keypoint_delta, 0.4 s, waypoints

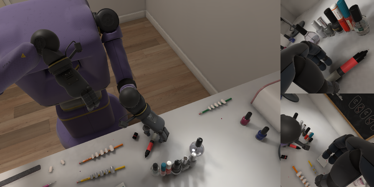R -190 477 376, 4 100 -5, 66 -6 -75, 36, tips 17 14 106, 26 66 106, 7 66 106. L 15 698 367, -1 100 0, -92 -1 40, 36, tips 17 -14 105, 26 -66 107, 7 -66 107. Camera 1474, -4 77 64, 100 6 0

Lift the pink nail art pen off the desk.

R500500500497500503503500497t500501500i500500500m500500500 L499515500509499497492499504t500496500i500503499m500503500
